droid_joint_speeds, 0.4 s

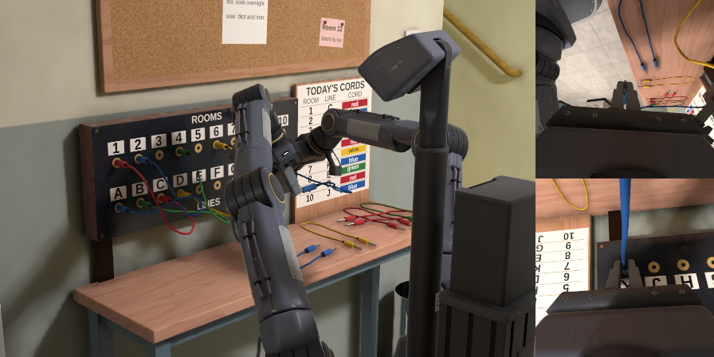R joints 8 19 1 68 -11 42 -12, 645 -368 177, 75 1 -66, 0 100 0, 12. L joints -39 56 18 24 -4 104 -61, 447 -184 200, -17 -42 -89, 93 -38 0, 5. Torso joints 255. Base. Camera -699 1009 630, 70 -68 -24, -70 -72 0

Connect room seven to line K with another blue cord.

[0.00, -0.02, 0.01, 0.01, 0.01, 0.02, -0.01, 1.00, 0.00, 0.00, 0.00, 0.01, 0.00, 0.00, 0.00, 1.00, 0.000, 0.000, 0.000, 0.000]
